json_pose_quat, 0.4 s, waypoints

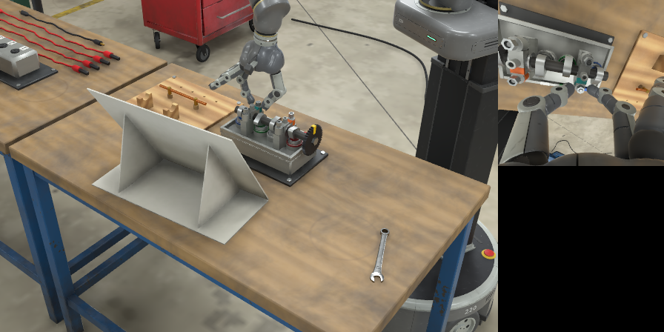R 565 -101 939, 7 -9 -99, 57 -81 11, 22, tips 0 -24 176, 30 125 157, 0 21 178, -30 125 157. Base. Camera 1258 1239 1803, -36 -73 -58, -89 45 -1
{"arm": {"position": [0.565, -0.101, 0.939], "rotation": [0.052, 0.952, 0.300, 0.019], "gripper": 0.022, "thumb": [0.000, -0.024, 0.176], "index": [0.030, 0.125, 0.157], "middle": [0.000, 0.021, 0.178], "ring": [-0.030, 0.125, 0.157]}, "base": [0.000, 0.000, 0.000]}

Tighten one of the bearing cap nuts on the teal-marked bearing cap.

{"arm": {"rotation": [0.052, 0.953, 0.299, 0.018], "gripper": 0.010, "thumb": [0.000, -0.019, 0.176], "middle": [0.000, 0.015, 0.178]}}
